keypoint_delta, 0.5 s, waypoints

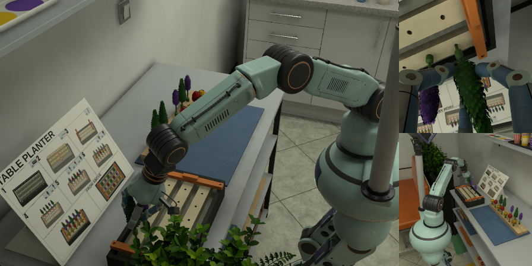R -167 833 783, -37 93 -1, -87 -35 -34, 30, tips 0 -23 146, 20 12 146, -20 12 146. Base. Camera 981, 0 59 81, 100 0 0

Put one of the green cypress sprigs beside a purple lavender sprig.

R501514500487495495512506505t500508497i488494495m511496496 B500500500
